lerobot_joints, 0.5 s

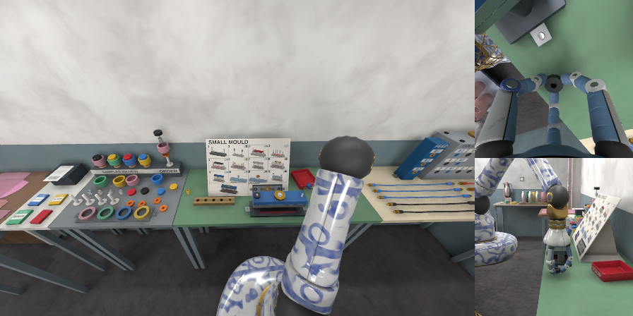R joints 27 34 -20 104 16 45 10, 397 -308 27, -1 1 -100, 43 -90 -1, 25, tips 0 -21 147, 18 10 146, -17 10 146. Torso joints 469. Base. Camera 25 141 703, 76 -9 -65, -11 -99 0
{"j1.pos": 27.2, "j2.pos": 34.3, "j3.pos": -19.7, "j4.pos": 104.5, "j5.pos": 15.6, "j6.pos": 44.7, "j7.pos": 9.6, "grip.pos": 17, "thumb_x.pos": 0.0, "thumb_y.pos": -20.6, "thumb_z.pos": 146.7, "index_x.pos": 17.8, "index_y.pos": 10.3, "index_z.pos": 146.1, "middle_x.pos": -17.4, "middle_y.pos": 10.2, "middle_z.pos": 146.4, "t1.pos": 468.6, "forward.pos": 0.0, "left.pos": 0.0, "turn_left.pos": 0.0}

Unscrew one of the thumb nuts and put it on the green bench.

{"j1.pos": 26.4, "j2.pos": 35.7, "j3.pos": -20.8, "j4.pos": 105.1, "j5.pos": 18.1, "j6.pos": 42.9, "j7.pos": 15.2, "grip.pos": 7, "thumb_x.pos": 0.0, "thumb_y.pos": -0.9, "thumb_z.pos": 137.1, "index_x.pos": -4.2, "index_y.pos": -2.0, "index_z.pos": 133.5, "middle_x.pos": 4.0, "middle_y.pos": -4.4, "middle_z.pos": 133.3, "t1.pos": 468.7, "forward.pos": 0.1, "left.pos": 0.0, "turn_left.pos": 0.0}
